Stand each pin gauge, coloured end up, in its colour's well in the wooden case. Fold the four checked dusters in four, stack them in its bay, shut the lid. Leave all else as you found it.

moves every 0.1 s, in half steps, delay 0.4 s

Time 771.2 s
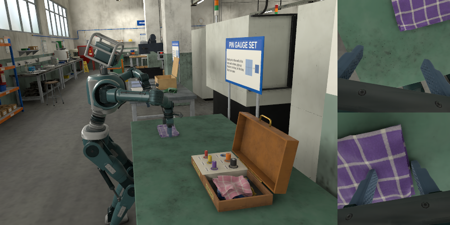C515 R493660686499600503515503401058e477576617 L459619751520598493467500406099e418561823

R500506500500500500490
R500506500503500500490
R500506500500500500490
R499506498500500500490
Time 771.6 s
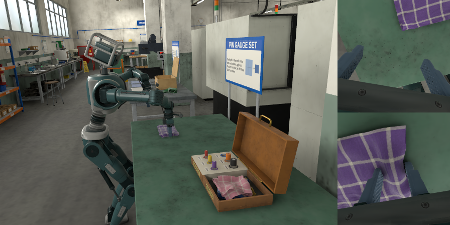C515 R493660686499600503515504401038e477576617 L459619751520598493467500406099e418561823

R499506498500500500490
R499506498500500500491
R499508498498500501492
R499508498498500501492
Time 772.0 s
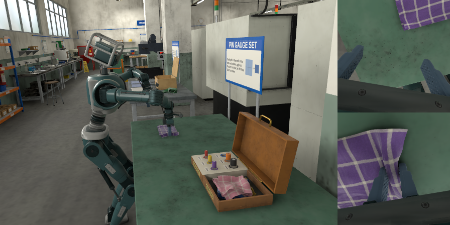C515 R493660686499600504515504401019e477576617 L459619751520598493467500406099e418561823

R499508498498500501493
hold
hold
R499508498500500500500
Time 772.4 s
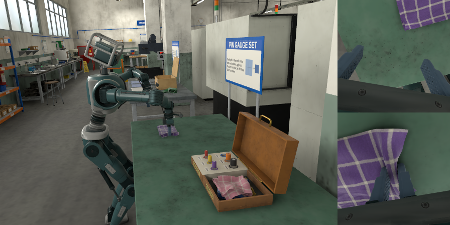C515 R493660686499600504515504401015e477576617 L459619751520598493467500406099e418561823

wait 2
R500506497498500501510
R499504496498500501509
R500502497
R499500498500498500500
hold
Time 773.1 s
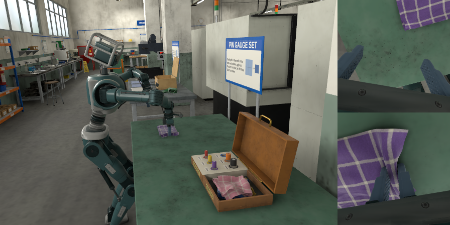C515 R493660686499600505515505401015e477576616 L459619751520598493467500406099e418561823

hold
hold
hold
hold
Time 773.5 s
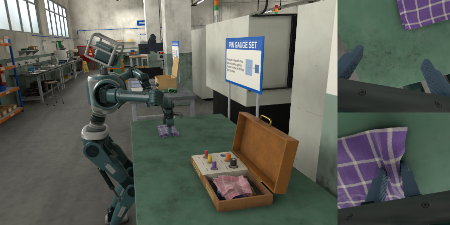C515 R493660686499600504515504401024e477576616 L459619751520598493467500406099e418561823

R500488497499500498531
R501474492
R501466492
R500468490
R501468492
R501470492
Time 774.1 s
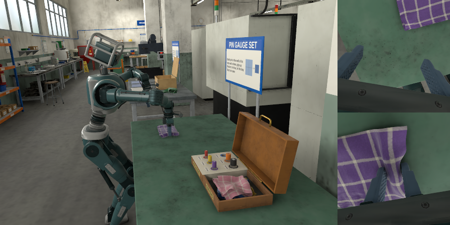C515 R493657685500600504516504401035e476575615 L459619751520598493467500406099e418561823

R499480496
hold
hold
hold
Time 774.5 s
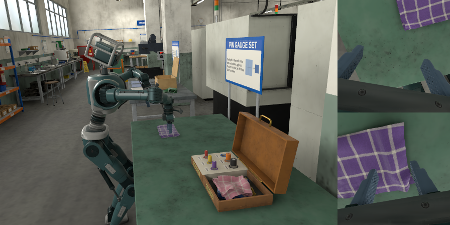C515 R493650683500600504515504401055e475571612 L459619751520598493467500406099e418561823

R504516495500502500492
R506530491501502502500
R504532492
R502528499
R500526500
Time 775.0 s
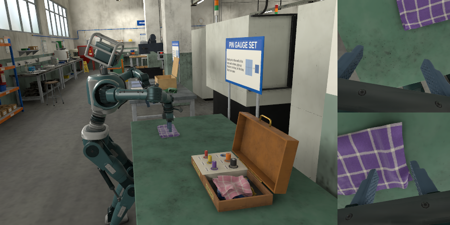C515 R493649683500600504515504401055e475571612 L459619751520598493467500406099e418561823

R500524500
R500514500
hold
hold
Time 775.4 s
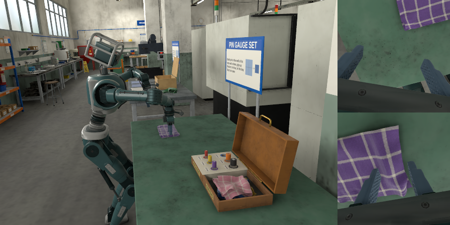C515 R494656682499600504515504401047e475575612 L459619751520598493467500406099e418561823

hold
R500502500
R500506500
R500508500
R501508502
R501506502
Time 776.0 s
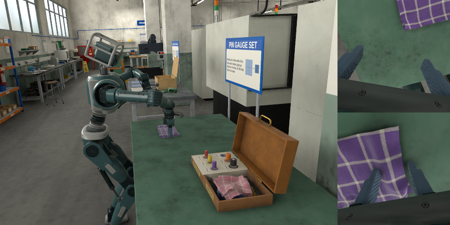C515 R494658681499600504515504401047e475576612 L459619751520598493467500406099e418561823

R500508500
hold
hold
hold
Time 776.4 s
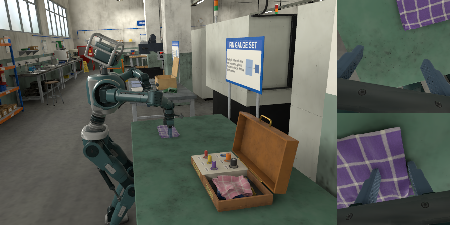C515 R494660682499600504515504401047e475576613 L459619751520598493467500406099e418561823

R500506500502500499460
R500506500503500500460
R500506500501500502460
R498506504501500502490
R500506503502500499490
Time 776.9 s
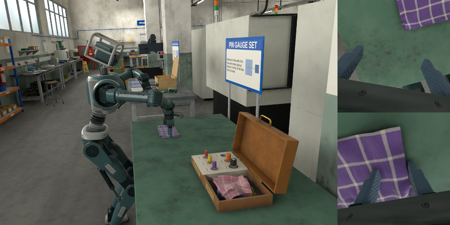C515 R494660681500600503514503401043e476576613 L459619751520598493467500406099e418561823

R499506498502500499490
R499506498500500500490
R500508497498500501491
R500508497498500501491
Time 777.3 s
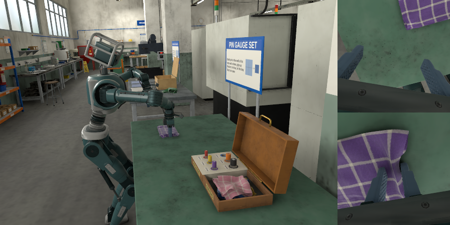C515 R494660682499600504515504401027e476576613 L459619751520598493467500406099e418561823

R500508497498500501493
R499508498500500500495
hold
hold
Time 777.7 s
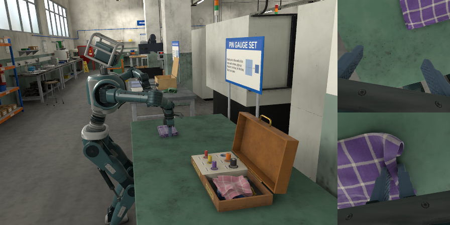C515 R494660682499600504515504401010e475576613 L459619751520598493467500406099e418561823

hold
R497506500
R497504500
R497502500
R496500498498498501500
R498498497
R499494498
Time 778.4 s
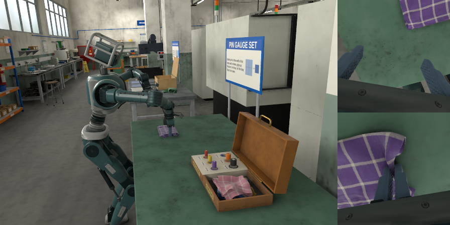C515 R494659682500600505515505401006e475576613 L459619751520598493467500406099e418561823

R500484503498500501500
R499474508497500500500
R498470511496500498500
R497470510494500499500
R499468508496500501500
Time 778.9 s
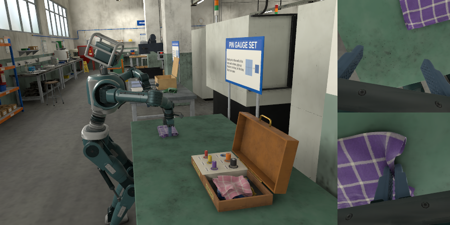C515 R493658681499600504515504401006e475576613 L459619751520598493467500406099e418561823

R500468510496500501500
R497466517
R496462522
R494462526
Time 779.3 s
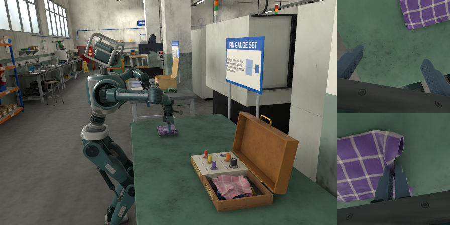C515 R493652684500600501515501401006e476572615 L459619751520598493467500406099e418561823

R496462525
R496462525
R494464523
R497476517
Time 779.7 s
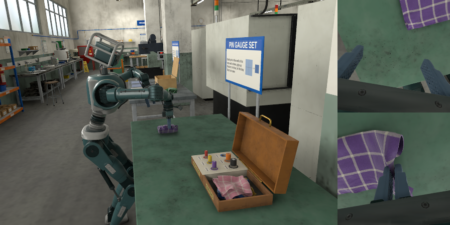C515 R493645687499600500515500401006e477569618 L459619751520598493467500406099e418561823

hold
hold
hold
hold
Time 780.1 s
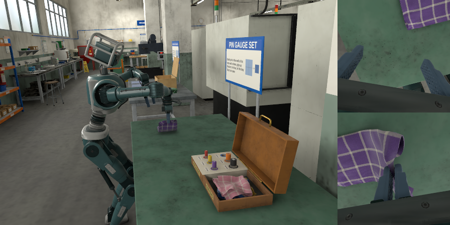C515 R492637693499600500515500401006e478565621 L459619751520598493467500406099e418561823

R500496500 L498500501500500500511
R498478511 L499498508
R496456522 L498496514499498498500
R493446529e501468526 L497494517
R493444529e500466524 L497494517499498498500
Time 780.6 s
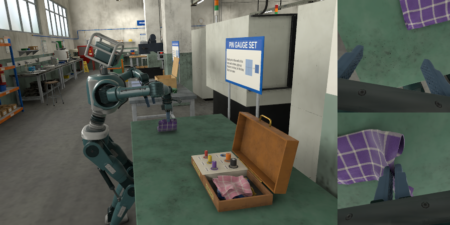C515 R492636693499600500515500401006e478565621 L459619751520598493467500406103e417561823

R495446528e499470523 L497494517500496497500
R494446526 L497494517
R493446529 L497494517499498498500
R492444527 L499494516499498498500
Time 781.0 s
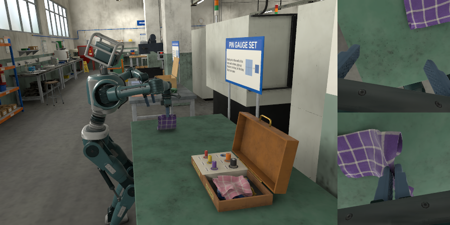C515 R491626698500600500515500401006e478560626 L458618754521598493468500405110e413562825

R492446520499500498500 L498494511499496498500
R491448516 L499494506499496496500
R491448511 L500494503499496496500
R491448511 L501494502
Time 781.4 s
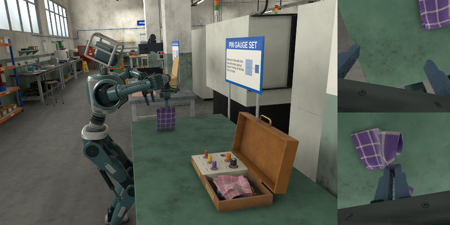C515 R490614704499600500515500401006e478554631 L458617758523597493470500405110e409563827

R491448511 L502494503499496498500
R491448511 L502494503499496496500
R491448511 L500494503499496496500
R489448508e489470508 L500494503499498496500
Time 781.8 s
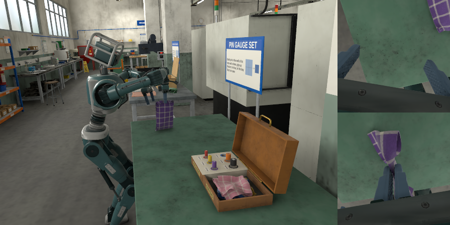C515 R488603707500600500515500401006e476549634 L458615758525597493472500404110e407563828

R485456486 L502494499499498496500
R479462463 L503494493498496497500
R477468450 L502494489499496498500
R476468448 L502494489500498497500
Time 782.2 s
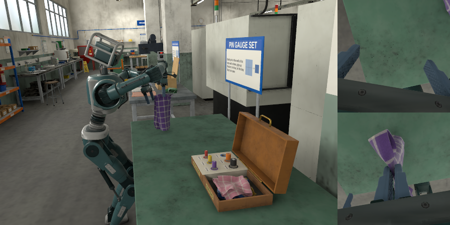C515 R486592709500600500515500401006e475543636 L458614759528596493475500403110e405563828

R476468451 L503496490500498497500
R476466451 L501496492499498498500
R477468450 L501496492499496498500
R477468450 L501494492499496496500
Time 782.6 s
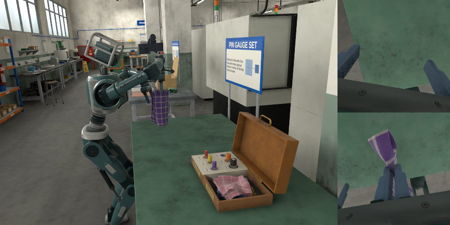C515 R481584701500600500515500401006e472540627 L459613757530595493477500403110e406562828

R474468450e476486456 L503494490
R477470453 L503496490499498498500
R485480471
hold
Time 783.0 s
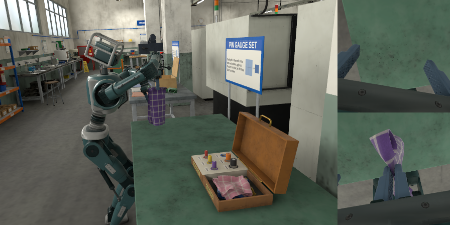C515 R476577690500600500515500401006e468538618 L459612756532594493480500402110e408561827

hold
hold
hold
R502500499
